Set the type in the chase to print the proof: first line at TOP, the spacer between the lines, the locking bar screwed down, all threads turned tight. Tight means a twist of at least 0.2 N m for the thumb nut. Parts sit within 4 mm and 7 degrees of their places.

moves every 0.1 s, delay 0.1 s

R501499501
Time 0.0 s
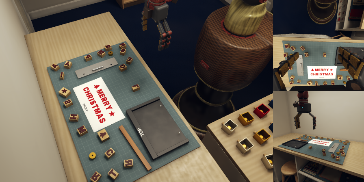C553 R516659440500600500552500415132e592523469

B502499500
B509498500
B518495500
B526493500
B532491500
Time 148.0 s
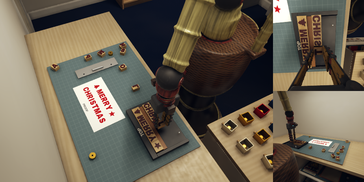C553 R523699361499600500589501545033e559548417

hold
R501504501
R501510501
R501513501
R500511501
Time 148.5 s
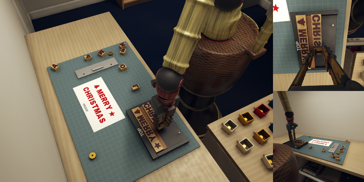C553 R524702361500600500589500546033e558549415

R500507502
R499504503
R498501502
R497500503500500500510
R498499502500500500507
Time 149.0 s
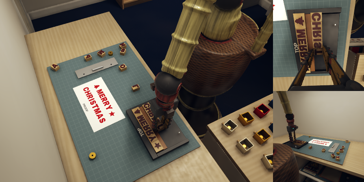C553 R523706361500600500589501546033e556552414

hold
hold
hold
hold
Re495497494
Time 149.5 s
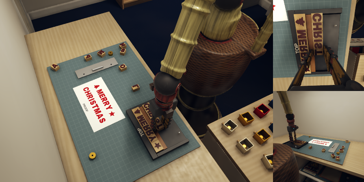C553 R522706362500600500589500546040e556552414

hold
hold
hold
R500490501
R500483502500501500504
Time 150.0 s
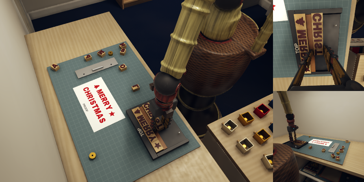C553 R522706362500600500589500546040e556551413

R497482506499505501500
R494487513500512500500
R486491523500524500500
R479493533500535500500
R474494542500544500500
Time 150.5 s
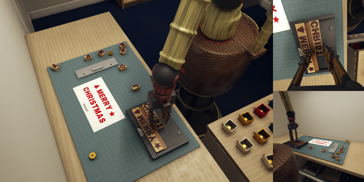C553 R519700366499600500596501528044e556547419

R471494547500550500500
R471495550500552500500
R470495550501553500500
R470496549501553500500
R470497549501553500500
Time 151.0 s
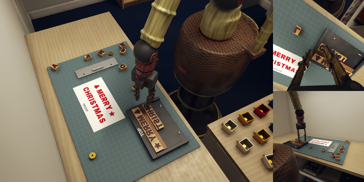C553 R504698390500600499582500443044e549543432

R470498550501553500500
R470498550501553501500
R470498549501552501500
R470498549501552500500
R469499549501553500500
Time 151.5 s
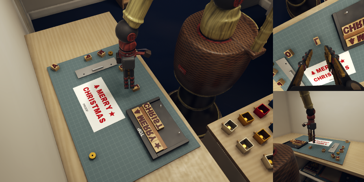C553 R488697416500600499500499400044e541543445

R469500550501553500500
R470501550501553500500
R470501549501553500500
R469502548502553501500
R469502548502553501500
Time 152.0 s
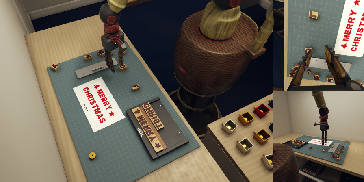C553 R471698441501600499417500444044e532545458

R470503549501553501500
R470503548501552501500
R473504544501547500500
R476505537501540500500
R484506526501529501500
